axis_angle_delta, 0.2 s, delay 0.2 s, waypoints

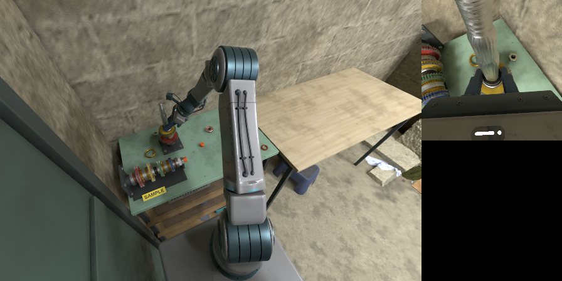R 647 53 147, 28 65 -71, 92 -39 0, 34. Camera -5 117 747, 60 -28 -75, -42 -91 0

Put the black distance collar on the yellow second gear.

position: 0.0 -0.1 0.0; rotation: 0.91 0.38 -0.17 0.7; gripper: 7.4
